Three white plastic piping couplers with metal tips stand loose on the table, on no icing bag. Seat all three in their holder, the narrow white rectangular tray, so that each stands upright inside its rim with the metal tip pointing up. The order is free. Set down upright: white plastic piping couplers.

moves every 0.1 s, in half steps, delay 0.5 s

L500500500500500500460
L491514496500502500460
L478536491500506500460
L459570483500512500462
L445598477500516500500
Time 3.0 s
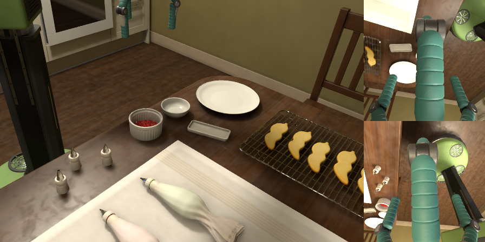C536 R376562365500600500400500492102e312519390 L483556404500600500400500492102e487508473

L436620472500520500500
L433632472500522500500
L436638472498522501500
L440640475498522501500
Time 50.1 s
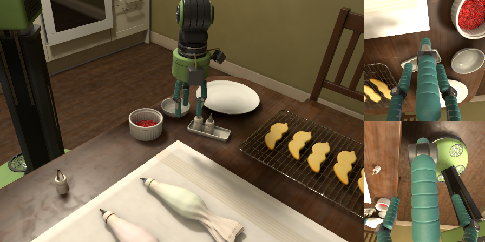C536 R376562365500600500400500492102e312519390 L506608413500600500406500535045e495535481

L378500417
L378498417
L376500418500502500500
L376504418
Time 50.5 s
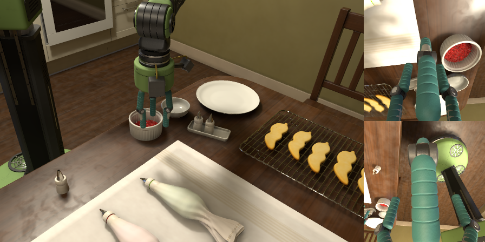C536 R376562365500600500400500492102e312519390 L487608400500600500406500535045e496544470

L381512418
L389520425
L412530440
L439538460
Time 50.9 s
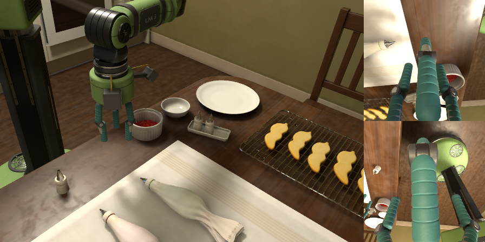C536 R376562365500600500400500492102e312519390 L467608386500600500406500535045e493553454

L466530477
hold
hold
hold
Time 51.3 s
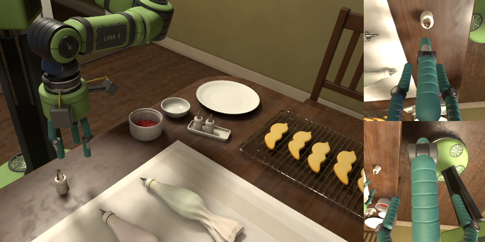C536 R376562365500600500400500492102e312519390 L449610373500600501407500536045e485561435

hold
L500520500
L500542500
L500562500
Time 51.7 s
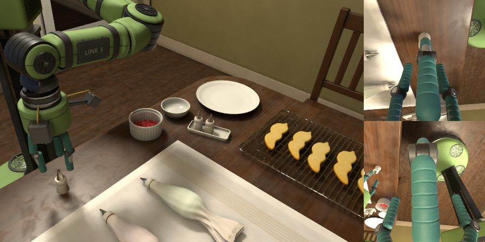C536 R376562365500600500400500492102e312519390 L443614369500600501407500536045e479565428

L500568500
L500560500
L500548500
L498530501
hold
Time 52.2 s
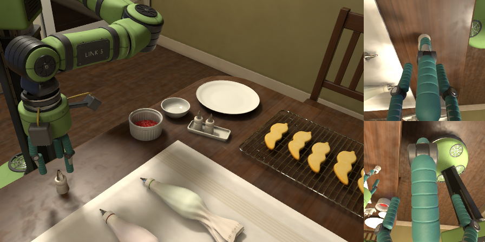C536 R376562365500600500400500492102e312519390 L443617370500600501407500536045e479566428

L500506500
L500502500500500500475
hold
hold
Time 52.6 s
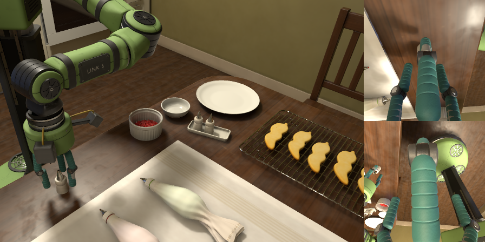C536 R376562365500600500400500492102e312519390 L442627369500600501407500536045e478569429

hold
L500500500500500500496
hold
hold
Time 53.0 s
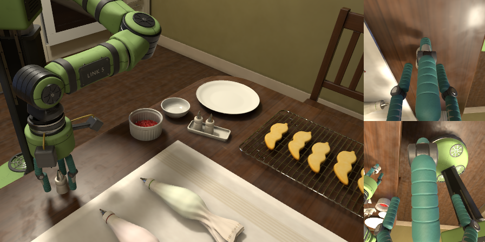C536 R376562365500600500400500492102e312519390 L442629370500600500407500536044e478570429

L500472500e506482499
L503442501
L516406510
L536392522
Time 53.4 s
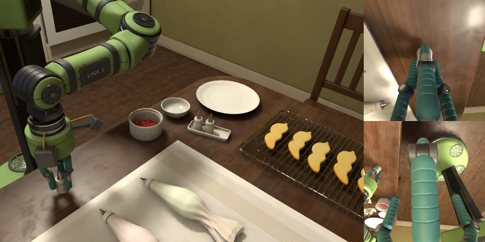C536 R376562365500600500400500492102e312519390 L442629370500600501407500536022e478570429

L569404541
L597430558500500500500
L617462570
L627482576
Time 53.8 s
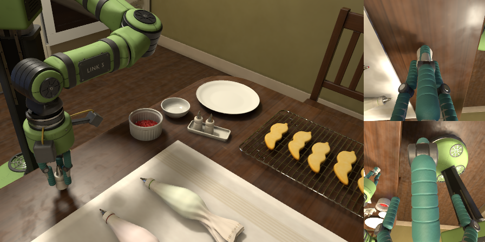C536 R376562365500600500400500492102e312519390 L443624369500600500407500536022e479568429

L630494577
L631498578
L631500578
L633500578
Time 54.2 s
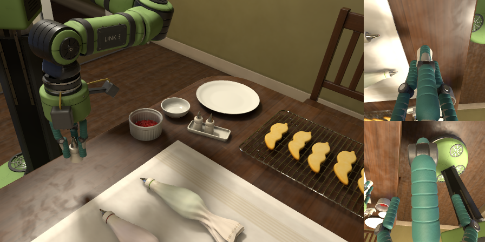C536 R376562365500600500400500492102e312519390 L453609376500600500407500536022e485561435

L633500578
L633498578
L633498578
L633498578
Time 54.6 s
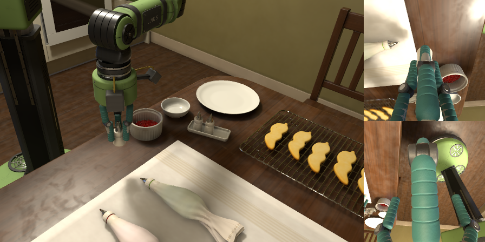C536 R376562365500600500400500492102e312519390 L474608388500600500407500536022e493554453

L633500578
L631502578e495474543
L630504577
L623510571
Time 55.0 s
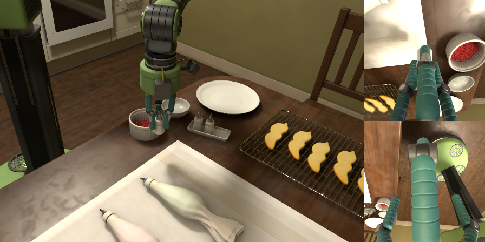C536 R376562365500600500400500492102e312519390 L495608401500600500407500536022e496545469

L601518560
L575524544
L543520527
hold
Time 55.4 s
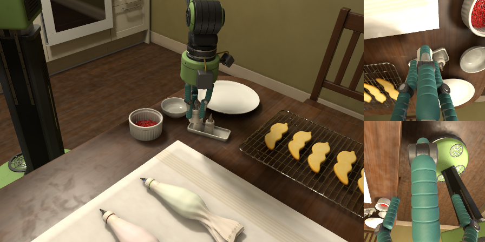C536 R376562365500600500400500492102e312519390 L516608413500600500407500536022e495538478

hold
hold
L500500500
hold
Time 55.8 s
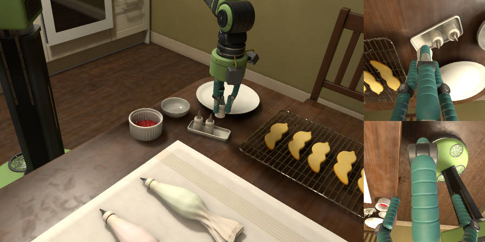C536 R376562365500600500400500492102e312519390 L532611422500600500407500536022e495537480

L500510500
L500526500
L498546501500502500500
L499562498
L499566498
L499560498
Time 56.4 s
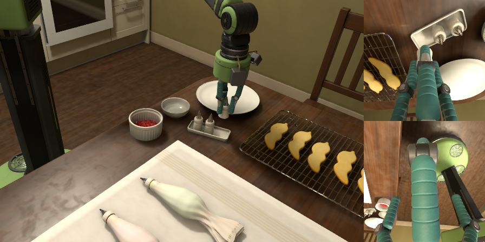C536 R376562365500600500400500492102e312519390 L533612423500600500407500536022e495537480

L500548500
L498536501
L501522502
L500512500
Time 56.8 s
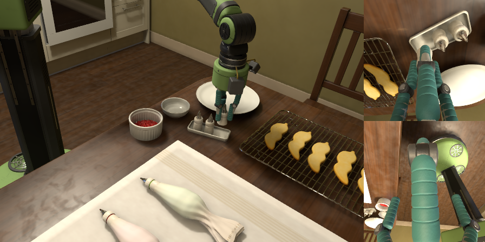C536 R376562365500600500400500492102e312519390 L533619423500600500407500536022e495539478

hold
L500502500
hold
hold
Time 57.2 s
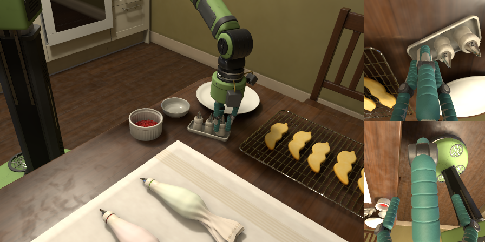C536 R376562365500600500400500492102e312519390 L533627423500600500407500537022e496541476

L500502500500500500523
hold
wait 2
L500484500
L500460500
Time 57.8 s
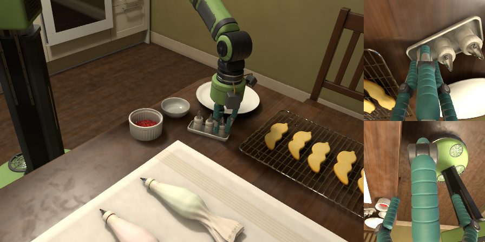C536 R376562365500600500400500492102e312519390 L533628423500600500407500537022e496542475

L500422500
L501390502
L511370508
L527368522
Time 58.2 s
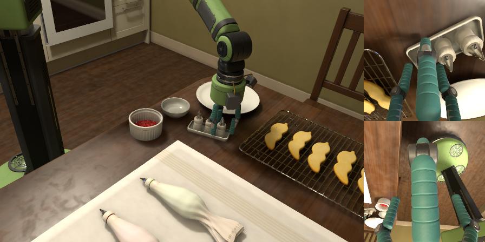C536 R376562365500600500400500492102e312519390 L533628423500600500407500537045e496542475

L539386532
L544414538
L536446531
L524472519
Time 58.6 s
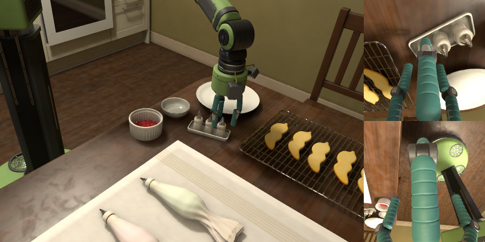C536 R376562365500600500400500492102e312519390 L533619423500600500407500537045e495539478

hold
hold
hold
hold
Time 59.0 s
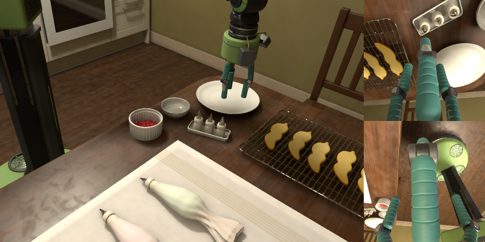C536 R376562365500600500400500492102e312519390 L538599427501600500407501537045e495534482

hold
hold
hold
hold
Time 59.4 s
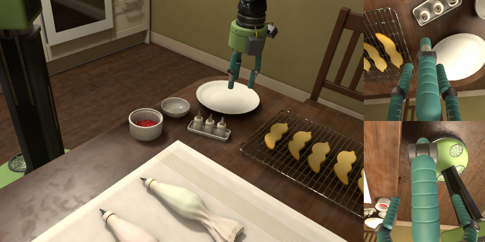C536 R376562365500600500400500492102e312519390 L541596430500600500407500537045e495534482

hold
hold
hold
hold
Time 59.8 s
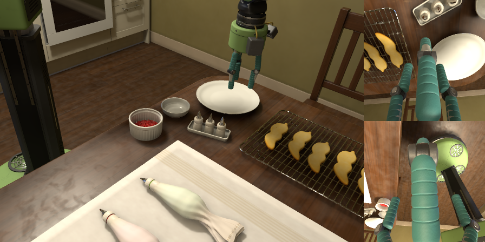C536 R376562365500600500400500492102e312519390 L541596430500600500407500537045e495534482

hold
hold
hold
hold
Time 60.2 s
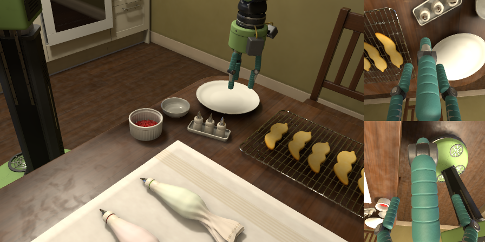C536 R376562365500600500400500492102e312519390 L541596430500600500407500537045e494534482

done
